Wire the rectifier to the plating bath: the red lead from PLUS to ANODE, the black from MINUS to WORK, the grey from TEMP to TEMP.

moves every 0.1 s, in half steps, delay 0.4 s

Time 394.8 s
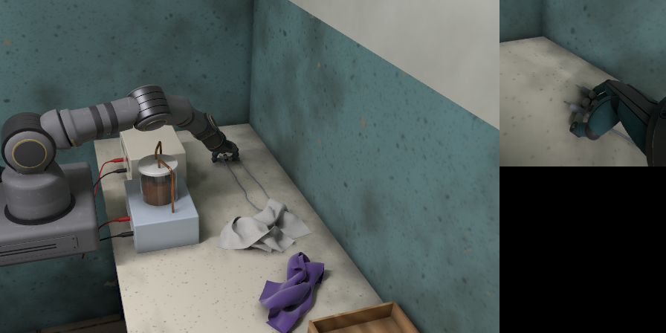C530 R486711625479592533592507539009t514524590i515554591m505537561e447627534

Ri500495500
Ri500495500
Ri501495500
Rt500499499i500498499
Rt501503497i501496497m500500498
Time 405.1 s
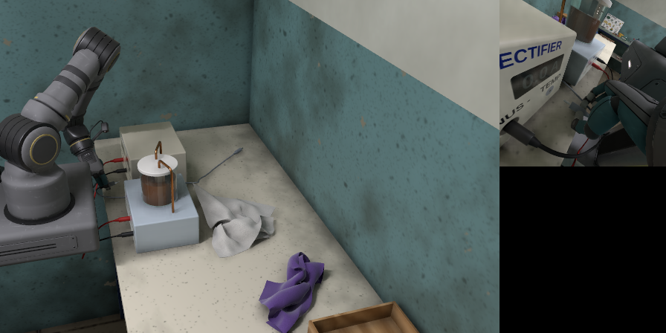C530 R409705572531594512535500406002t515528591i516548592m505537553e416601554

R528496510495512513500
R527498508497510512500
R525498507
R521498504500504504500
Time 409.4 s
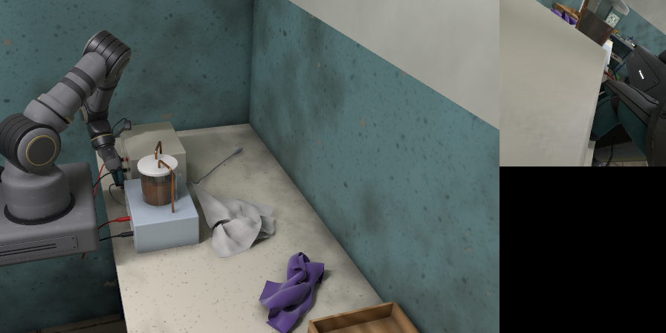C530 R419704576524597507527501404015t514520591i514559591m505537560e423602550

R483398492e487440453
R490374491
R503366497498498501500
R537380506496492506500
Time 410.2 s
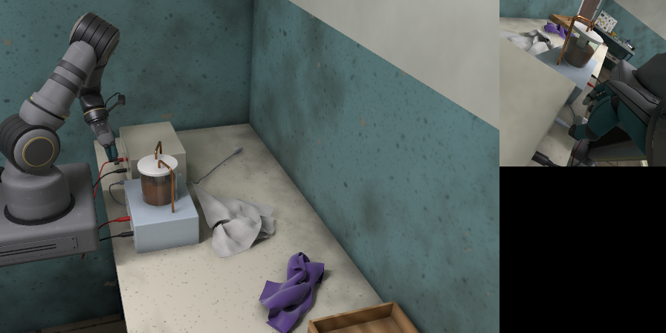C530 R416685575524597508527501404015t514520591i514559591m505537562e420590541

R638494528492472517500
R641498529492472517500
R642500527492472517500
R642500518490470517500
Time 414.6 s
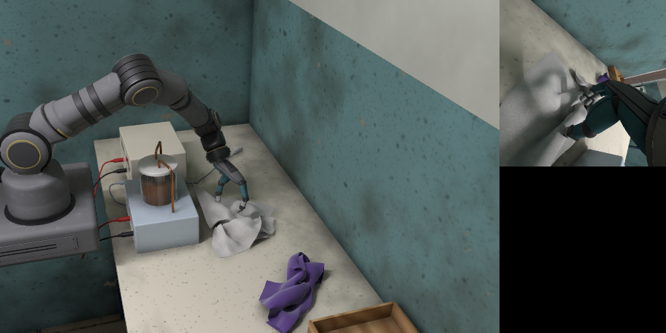C530 R494700549484596476585501447056t513505605i518572606m503574605e446605519

R500528500t501510499i500493500m500495500
R500524500t500506499i500495500m500495500
R500518500i500497500m500496500
hold
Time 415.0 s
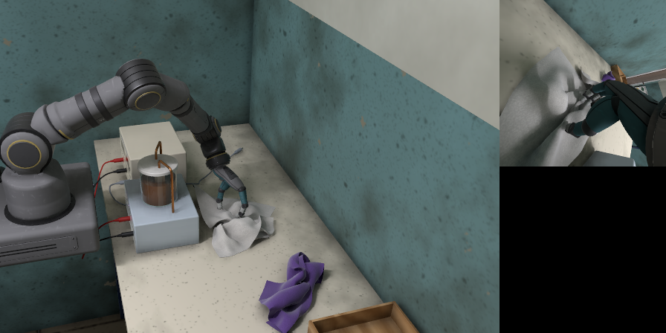C530 R494705549484596476585501447048t513511605i518571606m503572605e447608520

Rt500508498i500493499m500494499
Rt502521494i500484497m500491498
Rt504533486i500476493m500487497
R497508499t504529486i500477493m500488497
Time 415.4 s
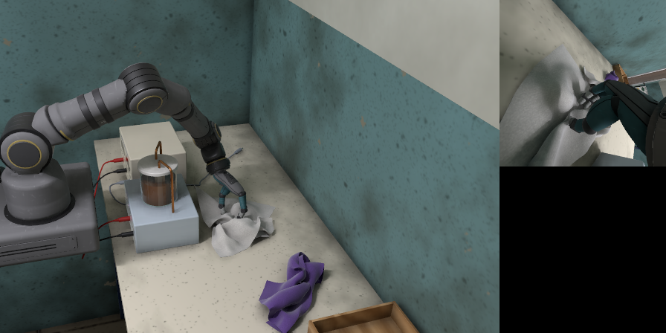C530 R494708549484596476585500447032t513520604i517564605m503565605e448610521

Rt503521489i500483494m500489497
Ri500483494m501491498
Rt504519490i501482493m501491498
Rt504520489i501481492m501491497
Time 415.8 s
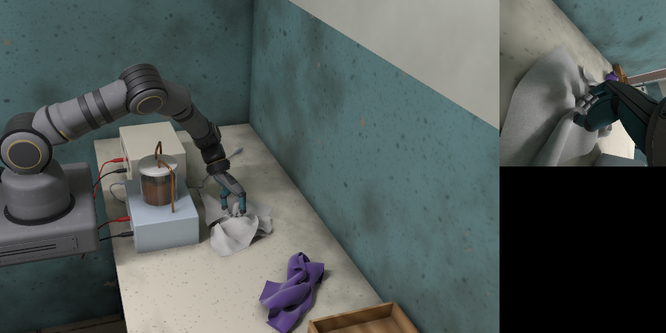C530 R494708549485596476585500447006t514536600i517552603m503556603e448610522

Rt504521488i500480491m500490496
Rt502523487m500488495
Rt502523486i494481491
Ri496480491
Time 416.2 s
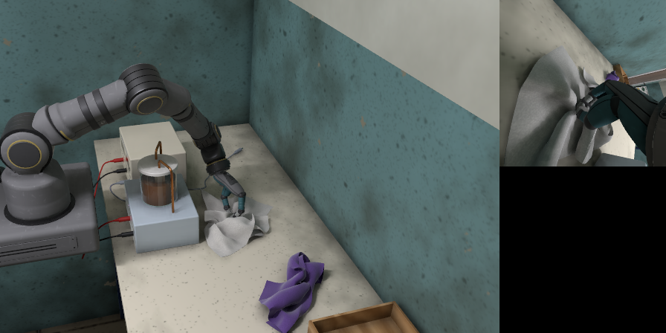C530 R494708549484596476585500447000t513539599i516551603m504551603e448610522

Rt503524485i496479490m499488494
R505508496t503524486i497478490
R517502495
R531498496i499478489
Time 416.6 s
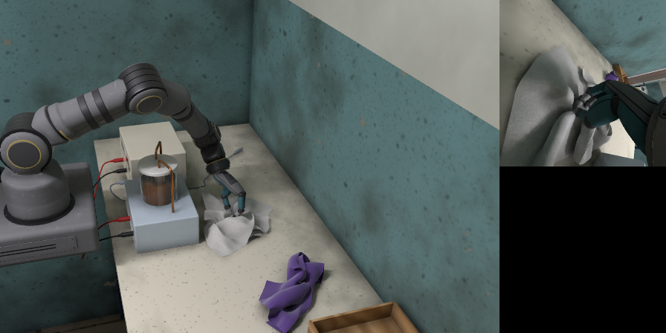C530 R494708549485596476585500447000t515539600i521550604m504551604e448610521

R543494495t504525485i498477489m502488495
R550490496i498477488
R552486495t504526484m501487494
R550482496i498476488
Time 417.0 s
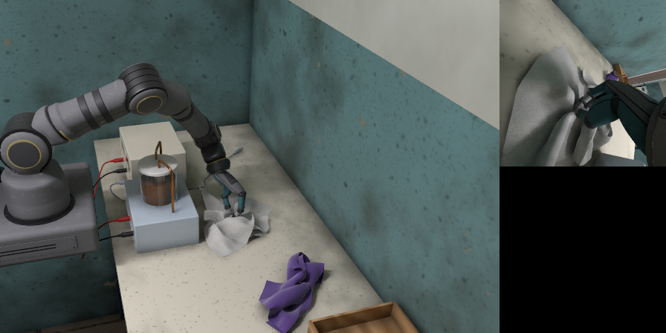C530 R494708549485596476585500447000t513539600i518550604m503550604e448610521

R550482496
R550482496
R551482498t504527483i499475487m502487494
R547486498
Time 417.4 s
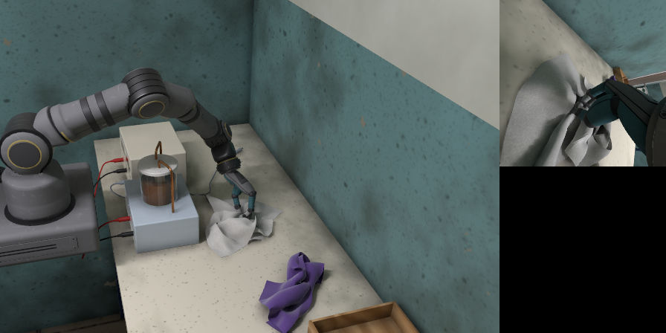C530 R502707549484596476585501447000t514539601i519550605m504550605e449613521

R540486496
R529492496m499487493
hold
hold
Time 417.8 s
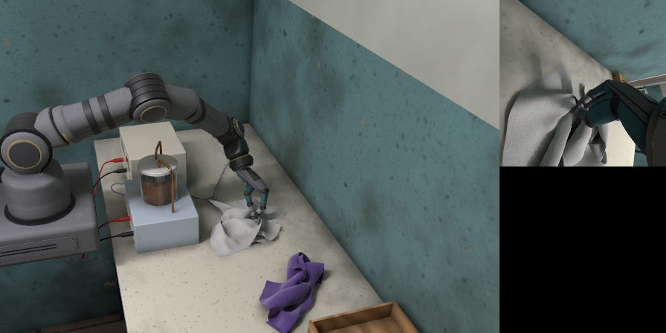C530 R510704549483596476585501447000t513539601i517550605m503549605e450616522

R506498498
Rt505528482i499476487
hold
hold
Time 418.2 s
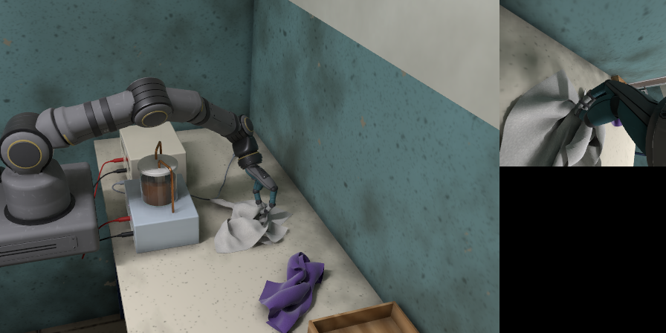C530 R515702549483596476585501447000t513539601i517549605m505549605e450618522

R506500498
R509498496
R513498495
R515498494
R516498491
R516498491
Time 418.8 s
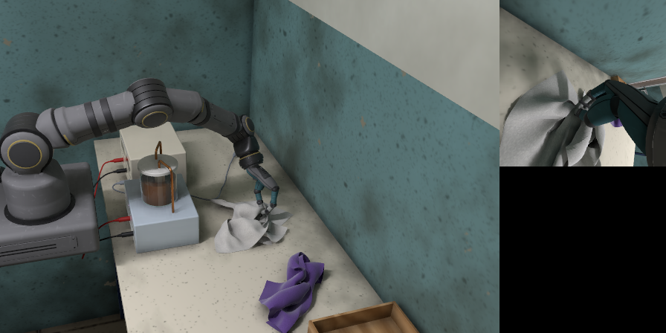C530 R515702548484596476585501447000t513539601i517549605m504549605e450619522

R518498492
R518498492
R520498491m500486493
R518498492t506531481
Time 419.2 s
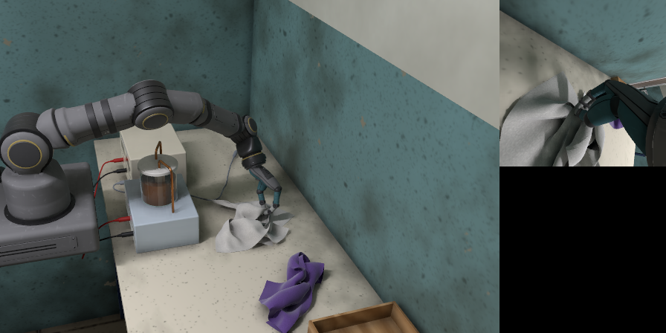C530 R517702548483596476585501447000t513539601i517549605m504549605e451620523

R518498490
R516498491
R516500491
Rt506532480i499477487m501485492
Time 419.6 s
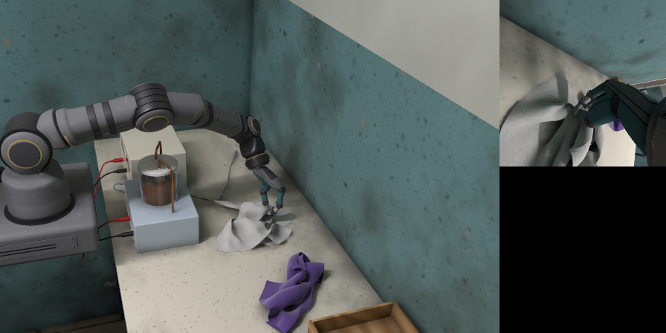C530 R519702547483596476585502447000t512537602i517547605m504549605e451621523

Ri499478488
hold
Rt507534479
hold
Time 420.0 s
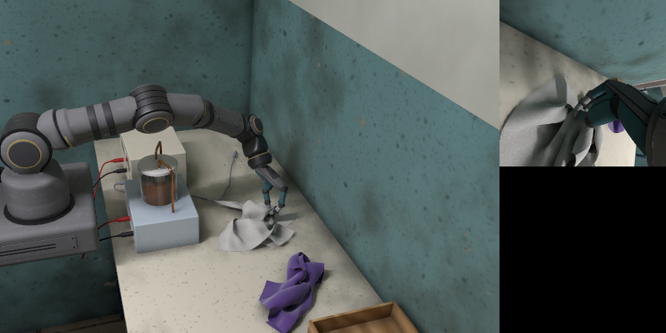C530 R521701547483596476585501447000t511535603i517545604m503548606e451622523

Rt506535478
hold
R507498495
R508498494
R511498491
R513498490
R516498487
R517498489
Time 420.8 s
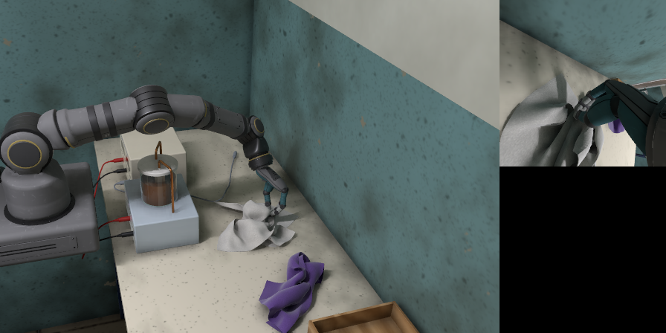C530 R521702546483596476585502447000t512534604i517545605m507547606e451623523

R516498487
R516498487
R518498486
R518496486
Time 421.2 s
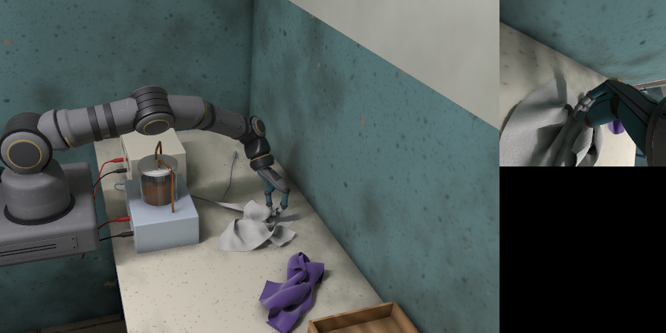C530 R522702546483596476585502447000t512534604i517545605m507547606e451623523

R520496485
R518496486
Ri499478487
R515498489
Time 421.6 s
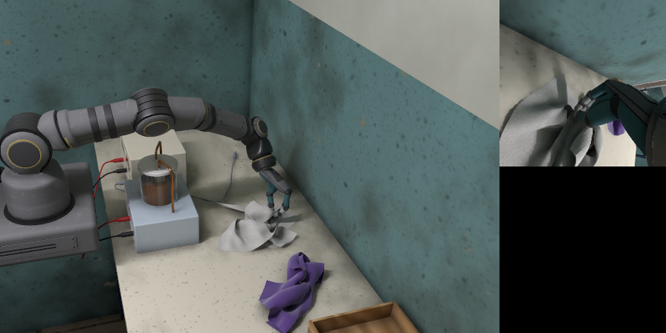C530 R523702545483596476585502447000t512534604i517545605m507547606e451624523

hold
hold
hold
R513496490
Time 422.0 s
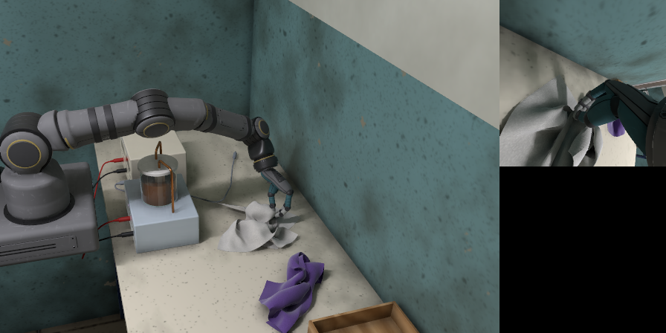C530 R524702544482596477585502447000t512533604i517545604m507547606e452625522

hold
hold
hold
hold
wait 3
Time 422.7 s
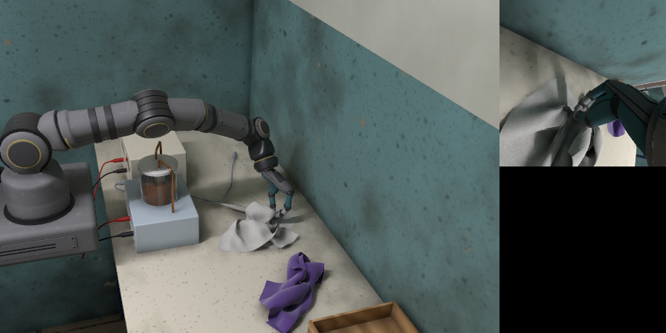C530 R524702544482596477585503447000t512533604i517545604m507547605e452625522

hold
hold
hold
hold
hold
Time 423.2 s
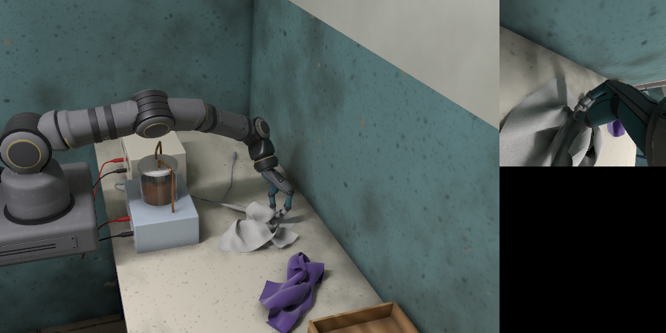C530 R524702544482596477585503447000t512533604i517545604m507547605e452625522

hold
hold
hold
hold
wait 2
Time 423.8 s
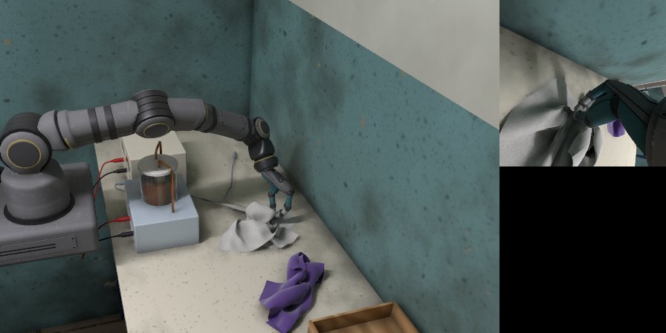C530 R524702544482596477585503447000t512533604i517545604m507547605e452625522

hold
hold
hold
hold
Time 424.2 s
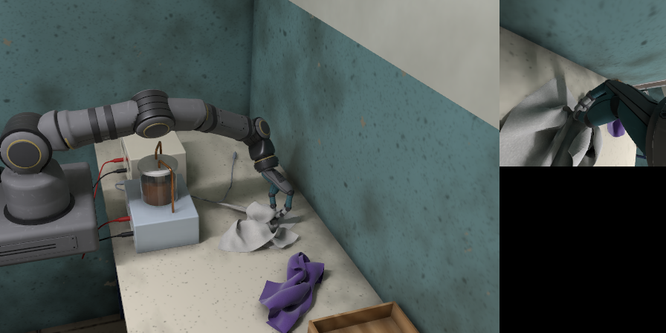C530 R524702544482596477585502447000t512533604i517545604m507547605e452625522

hold
hold
hold
hold
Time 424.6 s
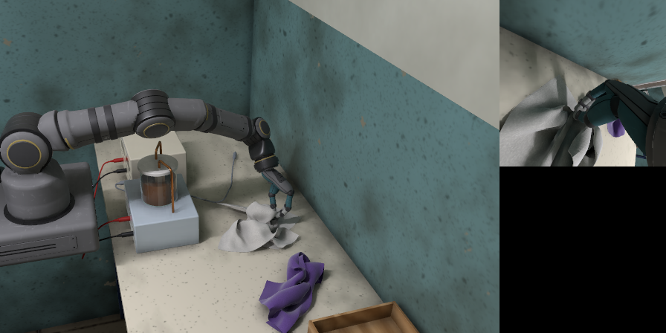C530 R525702544483596477585502447000t512533604i517545604m507547605e452625522

hold
hold
hold
hold
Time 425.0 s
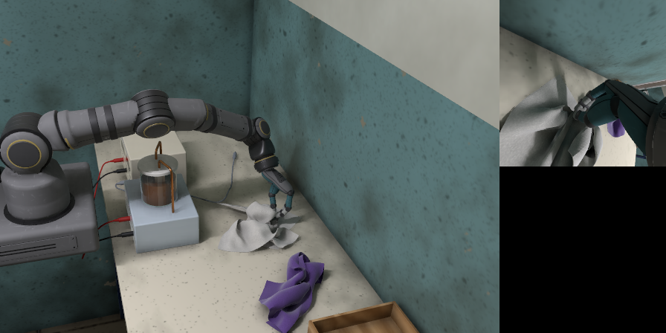C530 R525702544483596477585502447000t512533604i517545604m507547605e452625522

hold
hold
hold
R513498490
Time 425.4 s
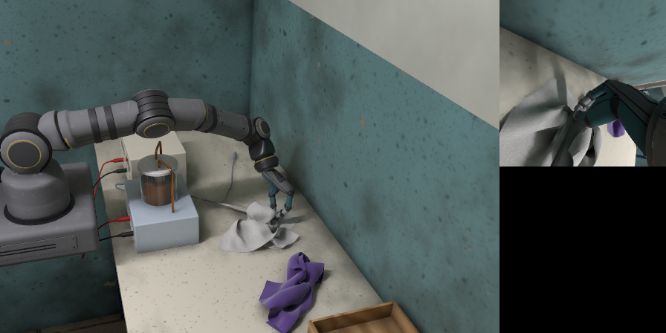C530 R525702544483596477585502447000t512533604i517545604m507547605e452625522

R515498489
R517498489
R517496489
R517496489
R518496486
R520496485
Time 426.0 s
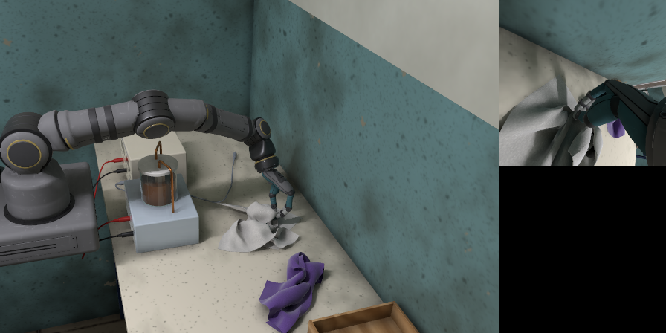C530 R525702544483596477585502447000t512533604i517545604m507547605e452625522

R520496485
R520496485t506537477
R520496485
hold
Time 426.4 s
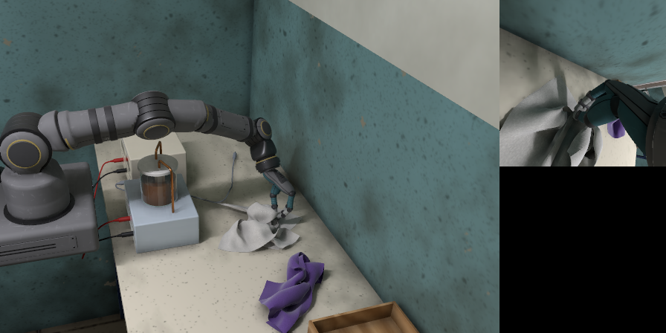C530 R525702543482596477585503447000t512533604i517545604m507546605e452626523

R519496488
hold
hold
hold
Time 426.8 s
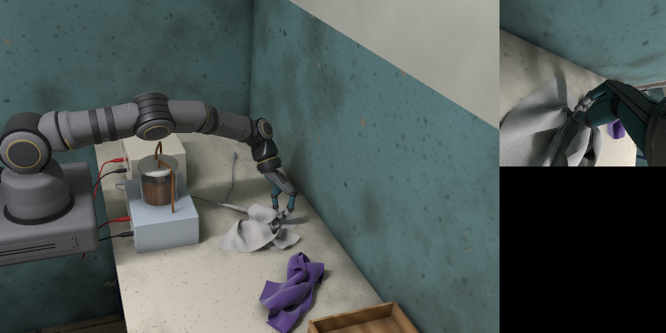C530 R526702543482596477585503447001t512532604i517545604m507546605e452627522

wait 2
R506494493
R496492500
R484490504
R476488510
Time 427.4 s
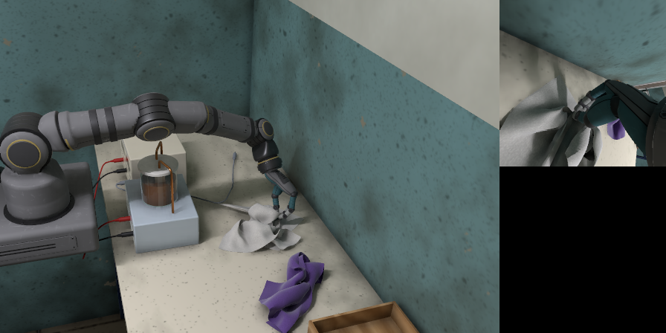C530 R527702543482596477585503447001t512532604i517545604m507546605e452627523

R469488513
R466488517
R464488517
R462488518
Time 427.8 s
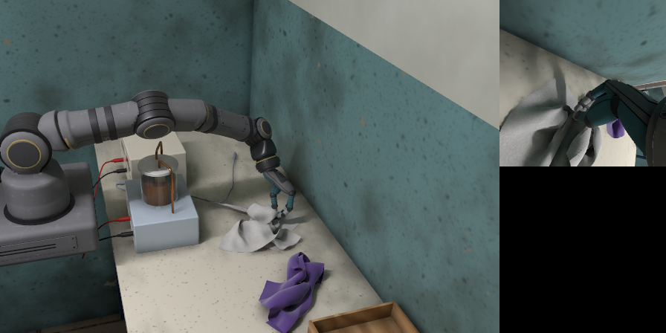C530 R525701543483596477585502447000t512532604i517544604m507546605e452625522

R461484521
R459482522
R457478522
R454474524
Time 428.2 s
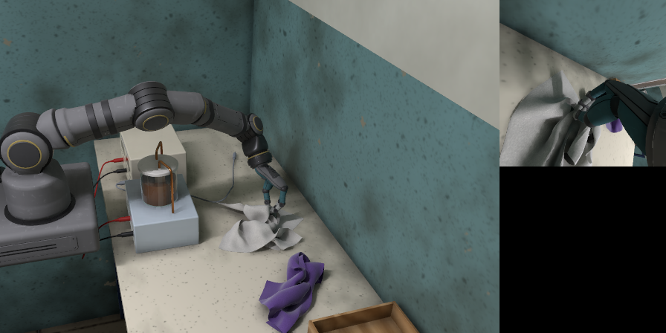C530 R521700545484596476585501447000t512533604i517544604m507546605e451619522

R451470523
R452464525
R454462524
R454462524
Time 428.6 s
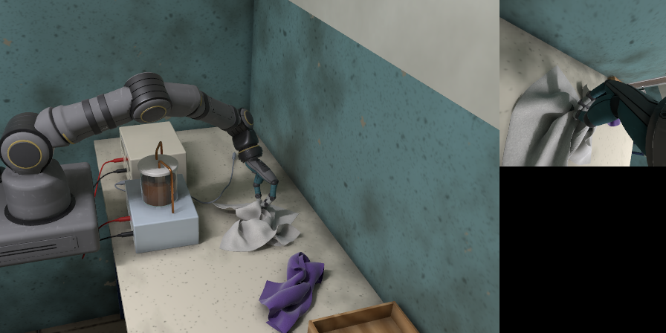C530 R514697549484596476585501447000t512534604i517544604m507546605e449614522

R454462524
R453460522
R455460521
R456460523
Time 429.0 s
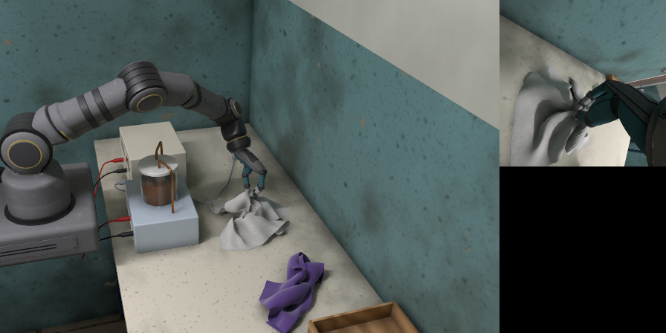C530 R506692553484596476585501447000t512534604i517544604m507546605e447608522

R462468518e488480498
R471474514
R483484507
hold
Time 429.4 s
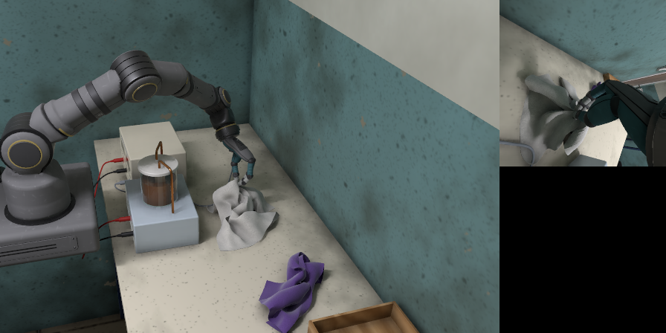C530 R499686557484596476585501447000t512534604i517544604m507546605e444603522

hold
hold
hold
hold
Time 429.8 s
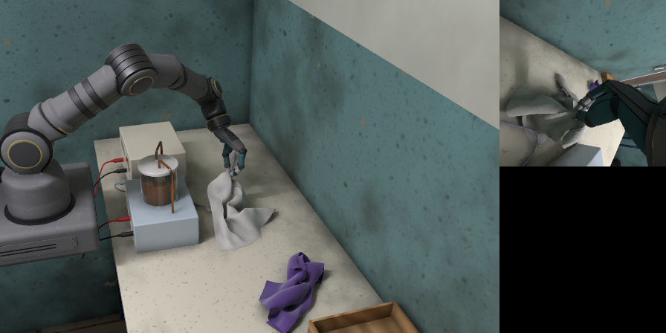C530 R493681560484596476585501447000t512534604i517544604m507546605e442600522

R501502487
R501506471
R502510454
R502512443
R504512438
R503514436
